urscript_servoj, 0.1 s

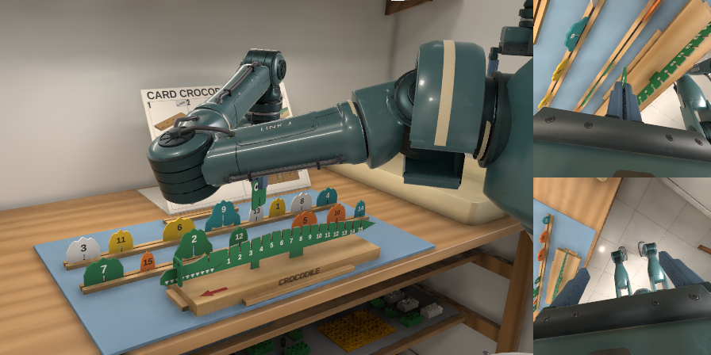R joints 118 7 -90 81 -63 97 -104, 415 39 330, 0 0 -100, 0 -100 0, 110. L joints -42 68 59 119 82 -109 -6, 276 493 156, 2 0 -100, -28 -96 0, 2. Torso joints 372. Base. Camera -638 272 469, 93 21 -31, 24 -97 4
servoj([2.0569, 0.1139, -1.5758, 1.4065, -1.0994, 1.6940, -1.8197]) # right
rq_move(0) # right
servoj([-0.7402, 1.1836, 1.0238, 2.0736, 1.4275, -1.8977, -0.1133]) # left
rq_move(249) # left
set_torso([0.372])
set_base([0.000, 0.000, 0.0000])

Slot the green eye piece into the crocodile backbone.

servoj([-0.8639, 1.0364, 1.2523, 2.1490, 1.4403, -2.0027, 0.1173]) # left
rq_move(254) # left
set_base([0.000, 0.000, -0.0001])
